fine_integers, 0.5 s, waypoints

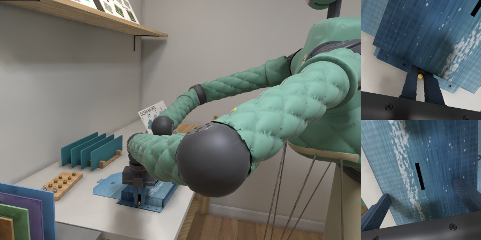R 630 98 51, 2 0 -100, 100 -6 2, 110. L 659 247 24, 2 -8 -100, -98 -19 0, 13. Base. Camera 357 1085 517, 19 -96 -22, -98 -21 5
62978,9805,5110,22768,21408,264,10956,65856,24722,2399,23828,-19605,1051,1255,0,0,0

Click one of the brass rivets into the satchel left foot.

63005,9767,4665,22723,21312,443,10955,65869,24660,1626,24078,-19287,1061,50,4,-3,-8
